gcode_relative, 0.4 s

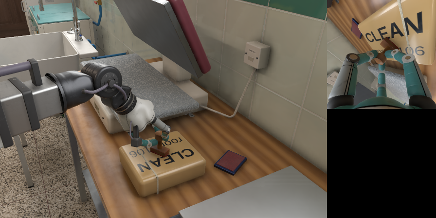R 678 146 116, 58 5 -81, -48 83 -29, 21, tips 0 -18 146, 14 9 145, -17 11 146. Camera 399 -442 573, 39 78 -50, 90 -45 0

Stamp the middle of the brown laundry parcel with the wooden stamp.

G91 G1 X0.0 Y0.1 Z0.5 A0.0 B0.0 C0.0 S32.5
M100 (thumb) -1.0 -17.9 5.4
M100 (index) 12.2 7.4 3.6
M100 (middle) -21.7 12.3 7.9
